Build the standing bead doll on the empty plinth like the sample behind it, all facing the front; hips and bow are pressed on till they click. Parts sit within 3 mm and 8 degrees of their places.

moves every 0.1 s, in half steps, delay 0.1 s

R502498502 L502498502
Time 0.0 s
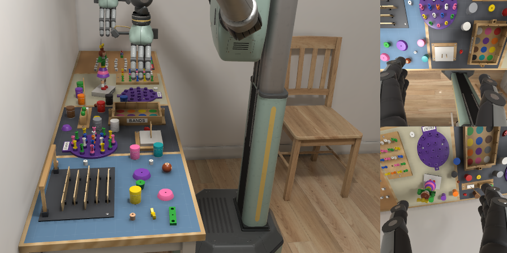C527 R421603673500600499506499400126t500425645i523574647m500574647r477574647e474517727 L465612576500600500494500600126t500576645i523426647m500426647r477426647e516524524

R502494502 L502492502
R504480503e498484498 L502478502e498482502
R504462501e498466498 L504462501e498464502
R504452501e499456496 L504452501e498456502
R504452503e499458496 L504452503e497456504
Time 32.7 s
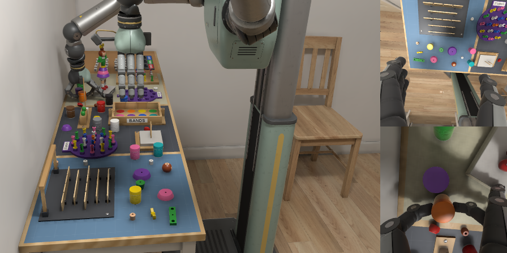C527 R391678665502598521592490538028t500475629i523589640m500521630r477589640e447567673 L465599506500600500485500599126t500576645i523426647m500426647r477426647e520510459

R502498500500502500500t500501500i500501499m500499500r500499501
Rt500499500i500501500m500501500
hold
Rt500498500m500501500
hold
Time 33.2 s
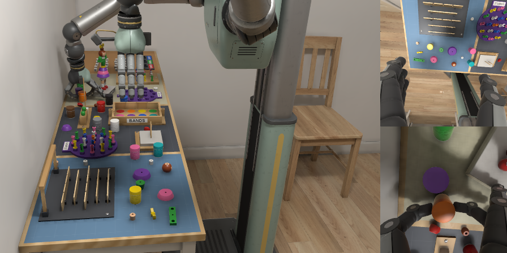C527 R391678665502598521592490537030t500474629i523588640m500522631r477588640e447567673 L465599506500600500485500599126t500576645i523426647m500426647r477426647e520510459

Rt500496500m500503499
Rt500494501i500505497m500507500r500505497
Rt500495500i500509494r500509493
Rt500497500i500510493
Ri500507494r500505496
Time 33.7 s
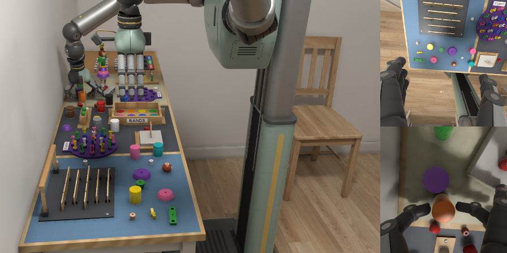C527 R391678665502598521592490537042t500469629i523596635m500528630r477593637e447567673 L465599506500600500485500599126t500576645i523426647m500426647r477426647e520510459

R502486500i500505496r500505496
R502472500i500505496
R502460500r500505496
R504456499500498500500i500502498
R505462495498494500500r500504497
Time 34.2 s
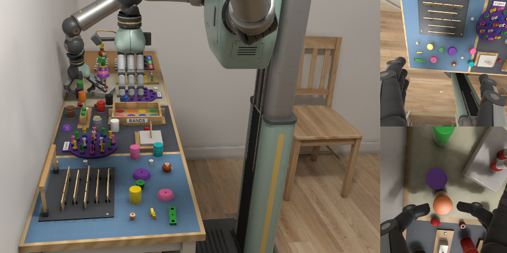C527 R391670665502598521592490537043t500468629i523601630m500529631r477596635e447562675 L465599506500600500485500599126t500576645i523426647m500426647r477426647e520510459

R506472487496492497500r500504497
R509484475495486493500i500503498r500504497
R511492465493478493500r500504496
R511502465493468493500i500502498
R510508469493464493500
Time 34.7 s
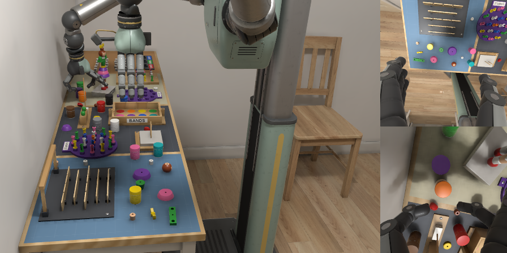C527 R393667657503599516581488557043t500468629i523603629m500529631r477601630e447559675 L465599506500600500485500599126t500576645i523426647m500426647r477426647e520510459

R510510473493464493500
R509510479495468493500r500501499
R508508485497474495500
R506504489498482498500
R505500495
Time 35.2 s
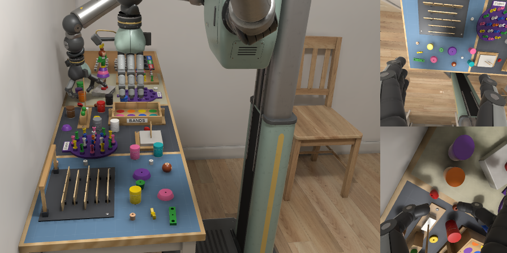C527 R394670652504599514565487575043t500468629i523603629m500529631r477602629e446560673 L465599506500600500485500599126t500576645i523426647m500426647r477426647e520510459

R502498498500498500500
R502498500
hold
R502502500t500503500m500498500
R500512498t500506500m500495500
R501524496
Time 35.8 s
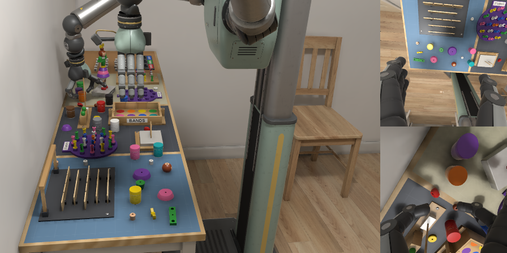C527 R394671651504599514564487575040t500470629i523603629m500528630r477602629e446561672 L465599506500600500485500599126t500576645i523426647m500426647r477426647e520510459

R501530496t500505500m500495500
R500532498500500500500m500495500
R502528500t500503500
R502522500
R503512505t500499500m500499500
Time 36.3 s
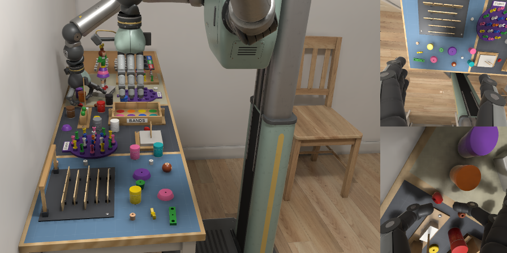C527 R394679651505599514564487575028t500475629i523603629m500521630r477602629e445566669 L465599506500600500485500599126t500576645i523426647m500426647r477426647e520510459

R505502509t500501499i500498502m500495498r500498502
R505498509t500499500i500500501m500500501r500501500
R505498509t500501500m500499500
R505498509t500502500m500502501
R505498509
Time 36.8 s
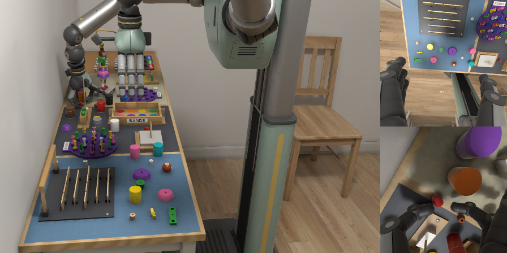C527 R394680653504599514564487575026t500475629i523602630m500519630r477603629e446566670 L465599506500600500485500599126t500576645i523426647m500426647r477426647e520510459

Ri500501499
hold
hold
hold
R498498502496502501500t500497500i500502498m500503500
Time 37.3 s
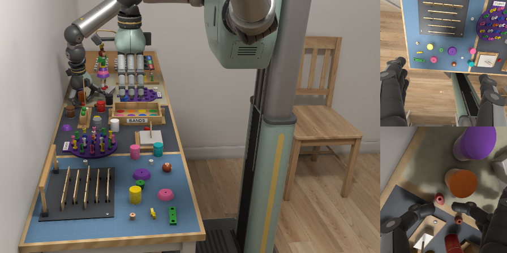C527 R395680653504599514564487575026t500477629i523601631m500520631r477602630e446566671 L465599506500600500485500599126t500576645i523426647m500426647r477426647e520510459

R494500501492506503500
R494504503488510502500m500503500
R492504501488510502500
R492506501489508505500
R496506501492506503500
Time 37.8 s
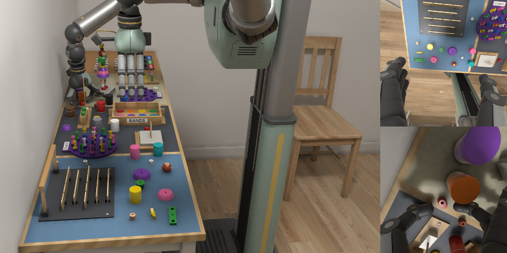C527 R392681653503600505569495572032t500474629i523601631m500524631r477601630e448568675 L465599506500600500485500599126t500576645i523426647m500426647r477426647e520510459

R500508502494504501500
R500510498498502502500
hold
R502502500
hold
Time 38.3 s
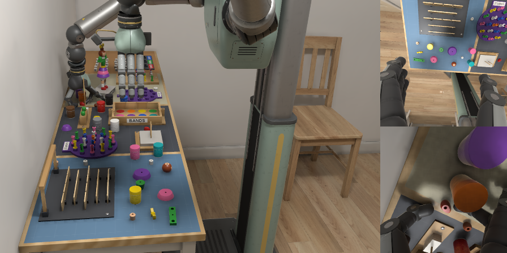C527 R391683653502600501572498570031t500475628i523601631m500524630r477601630e448569676 L465599506500600500485500599126t500576645i523426647m500426647r477426647e520510459

Rt500499501
Rt500502501i500502498m500498500r500501499
Rt500506501m500495500
R504502501t500510501m500491500
Rt500510501m500490500
Rt500499500i500501499m500498499r500501499
Rt500501499i500498501m500496497r500498502
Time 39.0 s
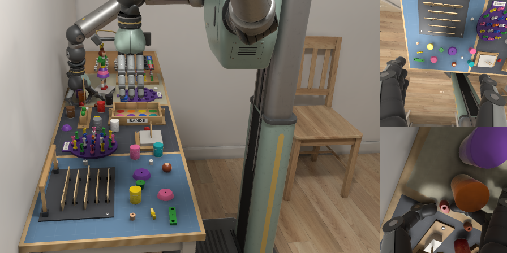C527 R391683653501600501571498570015t500483628i523600631m500515631r477601631e448569676 L465599506500600500485500599126t500576645i523426647m500426647r477426647e520510459

Rt500501499i500495504m500496497r500494505
Ri500493505r500492506
Ri500493505m500496499r500492506
Rt500503499i500494505r500493505
Ri500495504r500493505
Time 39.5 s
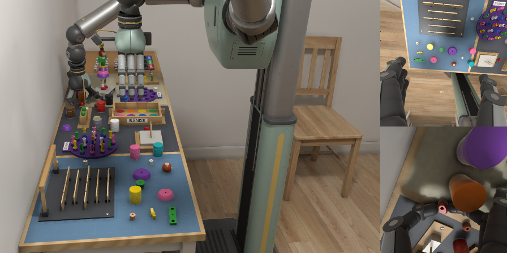C527 R392683654502600502572497570013t500483628i523594636m500513628r477595635e448569675 L465599506500600500485500599126t500576645i523426647m500426647r477426647e520510459

R500500498t500504499i500495503m500497500
R500482498m500496499r500493504
R502460498r500493504
R502428500t500503499i500494504m500495498r500494503
R502400502i500493504m500496499r500493504e505438523
